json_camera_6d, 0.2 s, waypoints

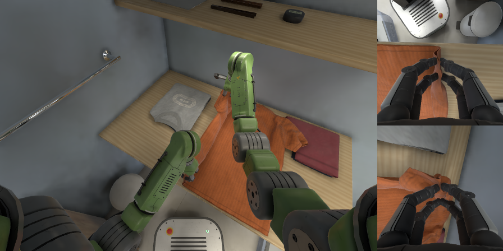R 210 -177 832, 7 20 98, 32 -93 17, 0, tips 17 -7 147, 18 8 149, -18 5 148, -18 -4 148. L -11 201 675, 0 58 82, -86 -42 29, 0, tips 18 3 147, 18 -12 148, -18 -9 148, -18 7 148. Base. Head 0 54. Camera 754, 0 -58 -81
{"right": {"position": [0.210, -0.177, 0.832], "rotation": [-0.944, -0.301, 0.133, 0.320, -0.933, 0.166], "gripper": 0.000, "thumb": [0.017, -0.007, 0.147], "index": [0.018, 0.008, 0.149], "middle": [-0.018, 0.005, 0.148], "ring": [-0.018, -0.004, 0.148]}, "left": {"position": [-0.011, 0.201, 0.675], "rotation": [-0.511, 0.702, -0.497, -0.860, -0.418, 0.293], "gripper": 0.000, "thumb": [0.018, 0.003, 0.147], "index": [0.018, -0.012, 0.148], "middle": [-0.018, -0.009, 0.148], "ring": [-0.018, 0.007, 0.148]}, "base": [0.000, 0.000, 0.000], "head": [-0.001, 0.950]}

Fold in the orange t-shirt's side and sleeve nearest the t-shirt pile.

{"right": {"position": [0.209, -0.178, 0.831], "rotation": [-0.941, -0.310, 0.134, 0.329, -0.930, 0.162], "gripper": 0.000, "thumb": [0.018, 0.030, 0.121], "index": [0.018, -0.043, 0.104], "middle": [-0.018, -0.044, 0.104], "ring": [-0.018, 0.045, 0.103]}, "left": {"position": [-0.012, 0.201, 0.676], "rotation": [-0.510, 0.702, -0.498, -0.860, -0.420, 0.290], "gripper": 0.001, "thumb": [0.018, -0.031, 0.120], "index": [0.018, 0.039, 0.107], "middle": [-0.018, 0.042, 0.105], "ring": [-0.018, -0.042, 0.105]}, "base": [0.000, 0.000, 0.000], "head": [-0.001, 0.949]}
